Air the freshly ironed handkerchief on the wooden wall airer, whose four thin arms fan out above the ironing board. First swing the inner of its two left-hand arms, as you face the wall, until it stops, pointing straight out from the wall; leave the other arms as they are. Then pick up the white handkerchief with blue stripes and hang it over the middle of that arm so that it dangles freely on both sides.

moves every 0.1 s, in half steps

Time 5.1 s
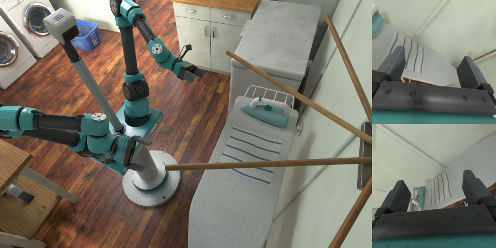C555 R443692345593517468465564432094 L496693445581515444458449425094

R500500500500500500476 L500500500500500500460
R506504502499500502500 L501494498500500500460
R516510502499500504500 L500482492501500498461
R531520507497498510500 L502464484504500495500
R549530512496498513500 L503444476506502493500
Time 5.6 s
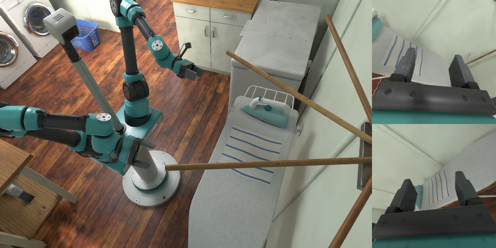C555 R448695346592521468462561431070 L496687443582514444457451424057

R564542516495496517500 L503424468507504491500
R576552517494496521500 L503410461507504490500
R582558519494496523500 L501404459507504490500
R588560520494496523500 L502398457507504490500
R585560522494496523500 L504398455507504490500
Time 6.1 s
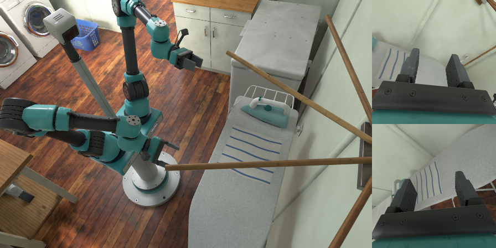C555 R467708350588536469454550427070 L496665433581512443451460422050

R585562522494494523500 L509400455510506488500
R582562519494494521500 L510400455511506489500
R582562519495496519500 L515402454511506491500
R581562521493496519500 L518406449511506491500
R581562521493494519500 L523410446511508491500
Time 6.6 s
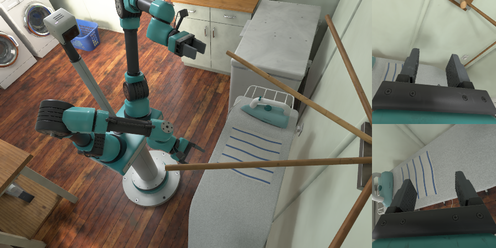C555 R492727356580553470448534421070 L500636418579511440444474422050

R580562518493494519500 L530418444512508493500
R579566520493494517500 L541424441514508494500
R579566520493494517500 L544438440514508496500
R578564520493494517500 L544454446511506497500
R578564520493494517500 L537470458507504496500
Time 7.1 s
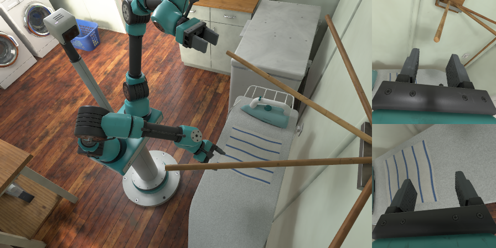C555 R514745361571564471448520417070 L510619403575515436438486423050

R578566520494494515500 L527484470505502497500
R576566519494494515500 L516494486502502499500
R576568519494494515500 L508498494
R577568522494494515500
R574566519494494515500
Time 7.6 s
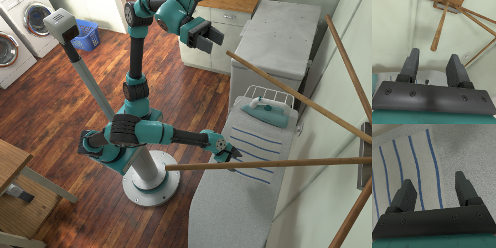C555 R536764366562573471451507413070 L513617400575516435437487424050

R570562518494494513500
R558552514495494511500
R544540512496496507500
R529528508498496506500
R513514504
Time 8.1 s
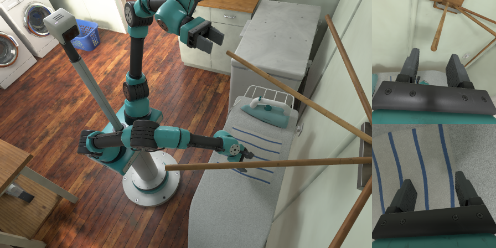C555 R548775369557577471454501411070 L513617400575515435437487424050

hold
R502498501
hold
hold
L503502497502500501500
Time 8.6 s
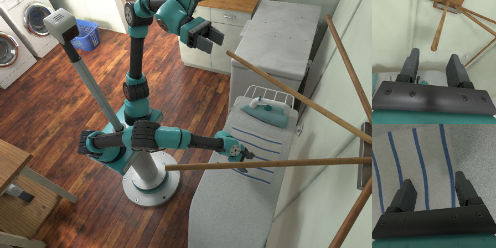C555 R548776369557577471454500411070 L513617400575516435437487424050

L509504490
L522506479504500501500
L533506470506500500500
L538510461506500500500
L536512452508502500500
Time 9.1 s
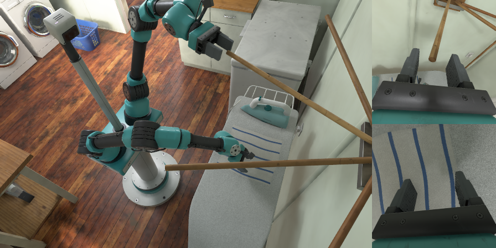C555 R548776369557577471454500411070 L521619392574519436436491423050

L519510447508502500500
L499508446508502500500
L474504443508504500500
L458504443508506500500
L450502442508506500500
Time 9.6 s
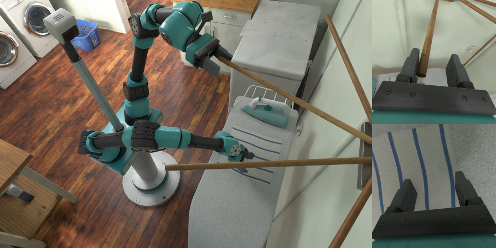C555 R548776369557577471454500411070 L516621377572525435433497425050

L448502440508506500500
L451500437506506500500
L453500437507506498500
L458500436507506498500
L462500442505504497500
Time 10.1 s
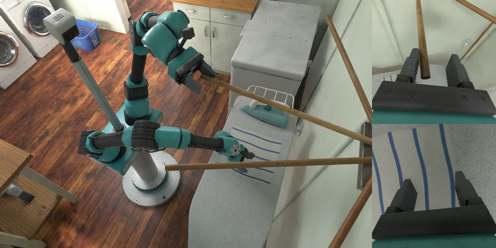C555 R548776369557577471454500411070 L503621360569528433430503429050

L471502448505502497500
L476500458502502499500
L486500469502502499500
L489500480
L496500491
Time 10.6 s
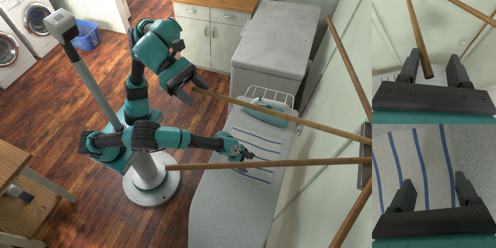C555 R548776369557577471454500411070 L498621351568529433429506430050

L499500498
hold
L500500500
hold
L499500498
L497500495
L496500493
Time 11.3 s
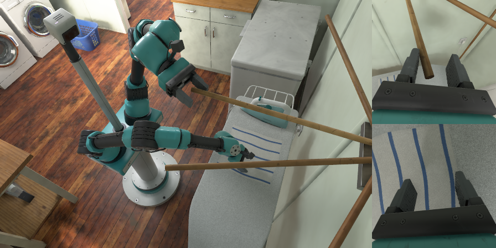C555 R548776369557577471454501411070 L497621350568529433429506430050

L496500491
L496500491
L494500490
L494500490
L500500500
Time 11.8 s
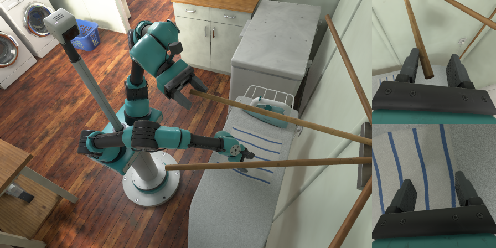C555 R548776369557577471454500411070 L497621349569529433429506430051

hold
R500500500
hold
R500500500
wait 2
R502506499 L495500505
R505514495 L487500511
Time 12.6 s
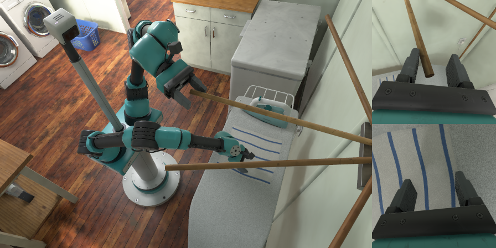C555 R549777369557577471454501411070 L496621349568529433429506430050

R508526492 L469500522
R511534491498500499500 L456500531
R510534493 L446498537
R508528492 L442502536
R504522495 L453500528
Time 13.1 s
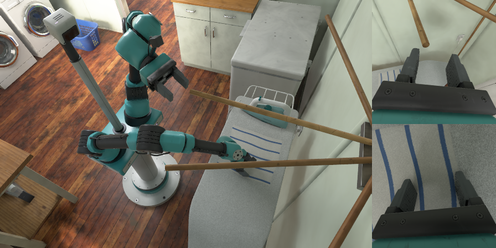C555 R551784367557577470454500411070 L484621357568528433429506430050

R501518498 L468500518
R500518500 L486502506
R500520500 L495500503
R500522500
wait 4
L502500499
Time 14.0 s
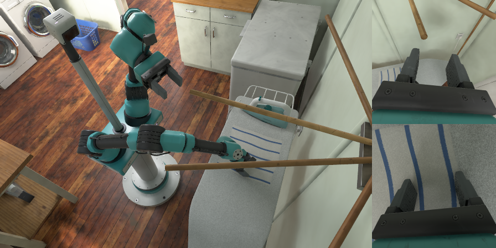C555 R551784367558576470454499411070 L480621360568529433429506430050

hold
hold
hold
R500522500502500501490 L504502509
R500522500502500501490 L508506523501500502500
R500522500501500502490 L512512545505498505500
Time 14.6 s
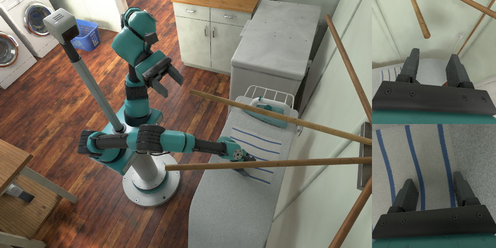C555 R551784366558576470454499411062 L481622362568529433429506430050

R500522500501500502490 L516520563506498508500
R500522500502500501490 L519526580508498508500
R500522500502500501490 L521534589510496509500
R500522500501500502490 L522538598509494511500
R501522502501500502490 L519542597511494511500
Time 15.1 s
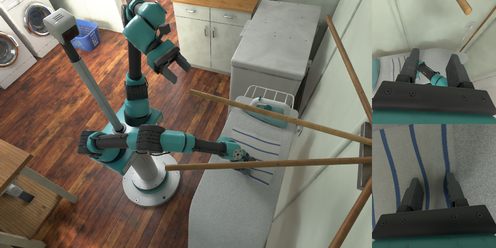C555 R551784366557576470454499411043 L486630384568540438431505428050

R501522502502500501490 L518542599511494511500
R500522500502500501490 L517542594511494511500
R500522500502500501490 L519544597511492511500
R499522502504500501490 L517544596512492510500
R501522502503500503490 L517544596510492509500
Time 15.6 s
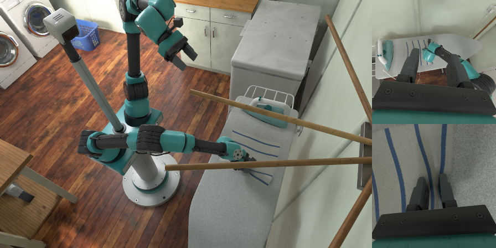C555 R551784366558576470454500411021 L490641411567552447435506424050

R501522504501500502490 L517544596509492511500
R501522504502498501491 L515544596509492511500
R501522504502498501493 L513544595512490510500
R503522505504500501494 L511538580510492507500
L510532569509494507500
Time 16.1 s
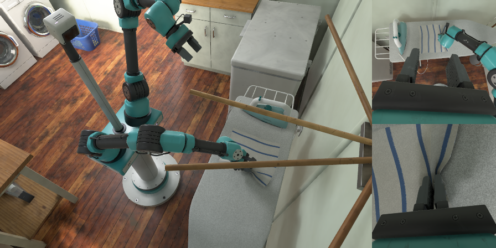C555 R551784366557576470454499411006 L494653436566562457440508420050

R501522504 L507522548505494505500
L504514530503496505500
L502506515
R501522504502500501490
hold
